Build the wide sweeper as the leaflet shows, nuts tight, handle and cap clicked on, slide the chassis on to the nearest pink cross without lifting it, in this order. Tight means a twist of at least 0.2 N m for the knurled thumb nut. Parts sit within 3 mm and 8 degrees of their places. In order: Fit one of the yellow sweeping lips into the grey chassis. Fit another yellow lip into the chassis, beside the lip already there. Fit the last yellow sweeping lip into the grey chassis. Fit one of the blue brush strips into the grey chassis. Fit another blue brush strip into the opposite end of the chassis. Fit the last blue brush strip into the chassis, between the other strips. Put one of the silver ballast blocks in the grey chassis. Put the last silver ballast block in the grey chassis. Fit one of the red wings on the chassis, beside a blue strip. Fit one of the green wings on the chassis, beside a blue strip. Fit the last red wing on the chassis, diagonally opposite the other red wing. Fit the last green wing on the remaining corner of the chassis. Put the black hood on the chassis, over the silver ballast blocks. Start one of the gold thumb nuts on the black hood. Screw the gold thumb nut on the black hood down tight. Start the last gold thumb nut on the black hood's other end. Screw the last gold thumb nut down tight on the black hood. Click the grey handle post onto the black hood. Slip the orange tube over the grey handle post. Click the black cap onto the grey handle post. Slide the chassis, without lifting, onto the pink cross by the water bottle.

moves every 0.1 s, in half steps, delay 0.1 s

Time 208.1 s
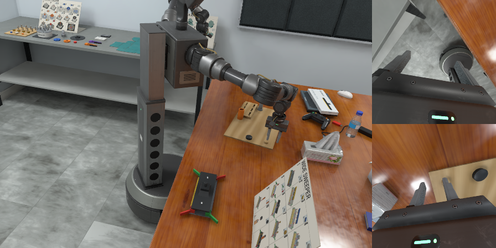C532 R634734598500600500406500534042e599644554 L537701818500600500536500407110e489592821

R543500604500468500500e564494587
R543500601500468500500e561486592
R544498600502470499500e553490591
R544498603502470499500
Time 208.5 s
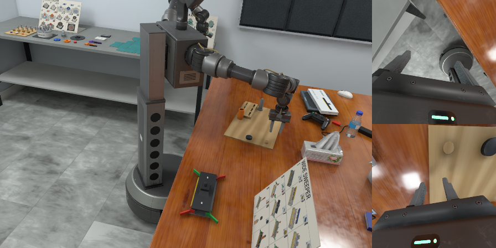C532 R643734621500600500401500511042e612642574 L537702818500600500536500407110e489592821

R543500601500468500500
R543500601500468500500e536486609
R543500601499470498500e530482614
R544498603500470497500e523492615
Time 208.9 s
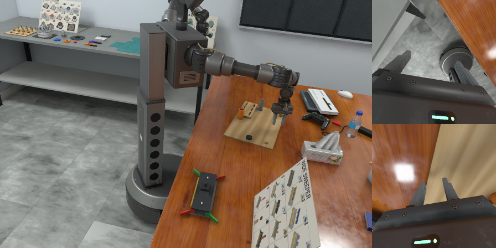C532 R652734640499600500401499490042e619642591 L538701818500600500536500407110e489592821

R543498601502468499500e513500615
R543494601502468499500
R542496597499470498500
R540494591499472498500
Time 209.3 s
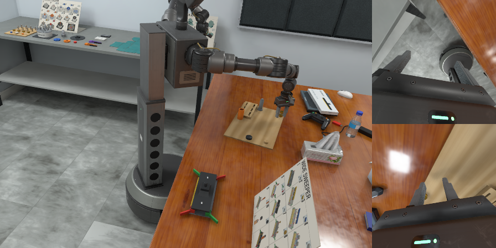C532 R661734662499600500406500467042e622641618 L537701818500600500536500407110e489592821

R534496581500476500500
R524504555502484499500
R514514527500492497500
R506514508
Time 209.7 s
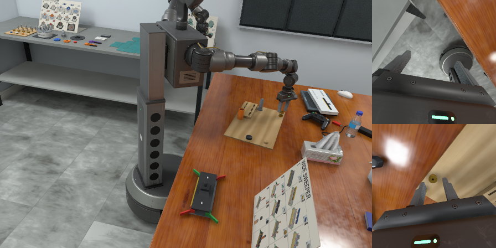C532 R667734677500600500412500453042e618644644 L537702818500600500536500407110e489592821

hold
hold
R499500498500500500500
hold
